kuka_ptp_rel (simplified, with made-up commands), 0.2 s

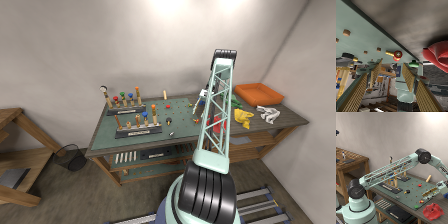R joints 65 68 71 11 103 8, 373 -580 76, -20 86 -46, -97 -23 0, 63. Torso joints 149. Base. Head -45 41. Camera 39 150 766, 53 -53 -66, -71 -70 0

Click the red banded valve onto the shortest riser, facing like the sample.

PTP_REL {A1 -0.09, A2 0.11, A3 0.79, A4 0.04, A5 -0.89, A6 -0.12}
